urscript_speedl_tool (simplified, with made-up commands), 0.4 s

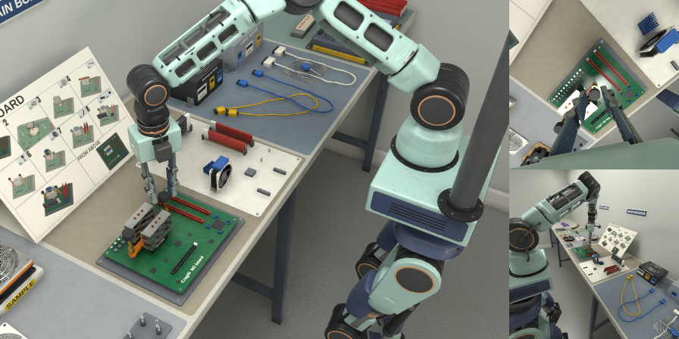R -193 885 879, 0 100 0, 87 0 50, 33. Base. Camera 1008, 1 68 73, 100 -2 0

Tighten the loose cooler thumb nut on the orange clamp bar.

speedl(in_tool([0.000, -0.001, -0.001, 0.00, 0.00, -0.93]), a=5)
rq_move(233)
set_base([0.000, 0.000, 0.000])
